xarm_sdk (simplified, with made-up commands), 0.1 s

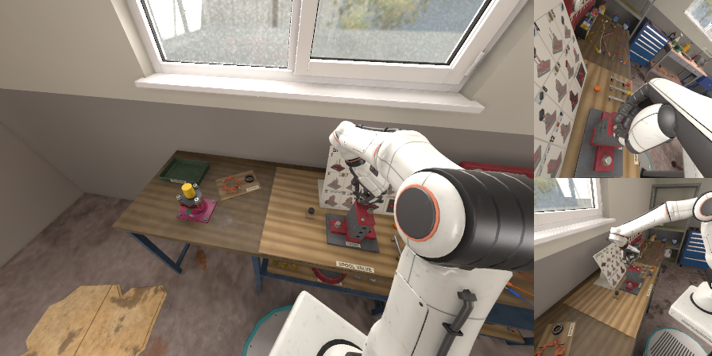R 586 145 225, 1 0 -100, 10 -100 0, 8, tips 22 54 175, 33 84 178, 9 82 177, -14 61 79, -31 59 72. Base. Camera 7 204 807, 56 40 -73, 58 -82 0
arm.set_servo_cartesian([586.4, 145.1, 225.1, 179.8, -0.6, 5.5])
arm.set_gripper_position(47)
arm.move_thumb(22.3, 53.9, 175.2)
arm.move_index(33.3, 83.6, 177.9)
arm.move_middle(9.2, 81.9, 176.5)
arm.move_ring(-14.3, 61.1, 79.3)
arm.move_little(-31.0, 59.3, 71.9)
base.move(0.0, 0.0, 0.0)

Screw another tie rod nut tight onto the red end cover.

arm.set_servo_cartesian([587.8, 145.5, 223.0, 179.8, 0.1, -20.5])
arm.set_gripper_position(0)
arm.move_thumb(23.3, 59.9, 174.2)
arm.move_index(32.3, 79.6, 176.9)
arm.move_middle(9.1, 78.7, 175.2)
arm.move_ring(-14.5, 61.5, 78.8)
arm.move_little(-30.4, 59.3, 72.0)
base.move(0.0, 0.1, 0.0)
